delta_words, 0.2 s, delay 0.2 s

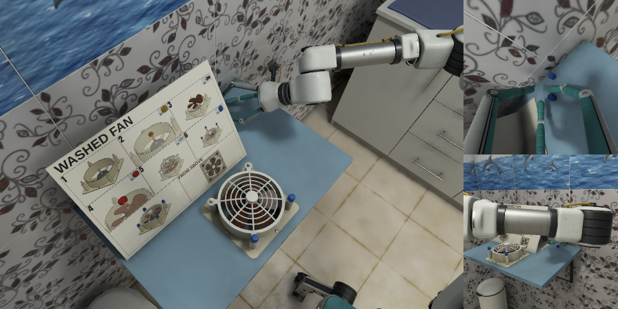R -9 785 655, -77 56 30, 52 83 -20, 31, tips 0 -22 200, 20 11 199, -19 11 199. Base. Camera 829, 2 85 52, 100 -2 0

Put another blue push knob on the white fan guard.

R down 23t500500500i500500500m500500500 B500500500
